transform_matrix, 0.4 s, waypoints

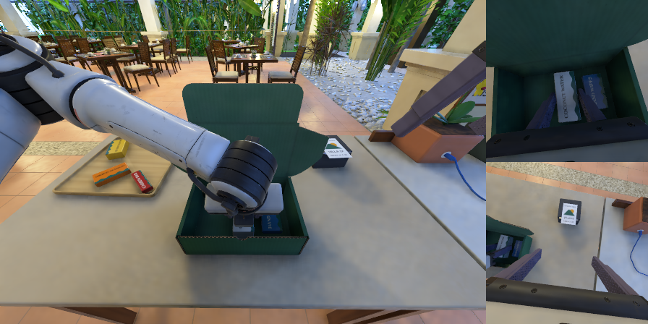R 438 -279 274, 35 6 -93, 18 -98 0, 128. L 387 43 31, 39 6 -92, 14 -99 0, 57. Base. Head 8 40. Camera 154 12 399, 76 11 -64, 14 -99 0
right matrix: 0.918 0.178 0.353 0.438 0.167 -0.984 0.062 -0.279 0.359 0.002 -0.934 0.274; gripper: 0.128
left matrix: 0.911 0.136 0.388 0.387 0.124 -0.991 0.057 0.043 0.392 -0.004 -0.920 0.031; gripper: 0.057
base: 0.000 0.000 0.000
head: 0.140 0.697

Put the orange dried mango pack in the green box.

right matrix: 0.918 0.178 0.353 0.438 0.167 -0.984 0.062 -0.279 0.359 0.002 -0.933 0.274
left matrix: 0.911 0.136 0.388 0.387 0.124 -0.991 0.057 0.045 0.392 -0.004 -0.920 0.110
